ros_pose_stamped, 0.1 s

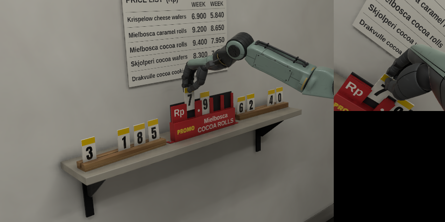R 620 146 173, 41 1 -91, 91 1 41, 0, tips 23 65 141, 27 80 152, 5 83 150, -16 101 145. Base. Camera -389 1028 428, 77 -59 -23, -61 -79 -6
pose: {position: {x: 0.6204, y: 0.1459, z: 0.1733}, orientation: {x: 0.688, y: 0.695, z: 0.150, w: 0.145}}
gripper: {position: 0.0000}
thumb: {thumb_x: 0.0230, thumb_y: 0.0654, thumb_z: 0.1412}
index: {index_x: 0.0274, index_y: 0.0803, index_z: 0.1521}
middle: {middle_x: 0.0047, middle_y: 0.0826, middle_z: 0.1496}
ring: {ring_x: -0.0161, ring_y: 0.1012, ring_z: 0.1454}
base: {forward: 0.0000, left: 0.0000, turn_left: 0.000}

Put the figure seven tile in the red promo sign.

pose: {position: {x: 0.6204, y: 0.1459, z: 0.1552}, orientation: {x: 0.689, y: 0.694, z: 0.151, w: 0.145}}
thumb: {thumb_x: 0.0246, thumb_y: 0.0733, thumb_z: 0.1372}
index: {index_x: 0.0271, index_y: 0.0704, index_z: 0.1499}
middle: {middle_x: 0.0047, middle_y: 0.0809, middle_z: 0.1491}
base: {forward: 0.0001, left: 0.0000, turn_left: 0.000}
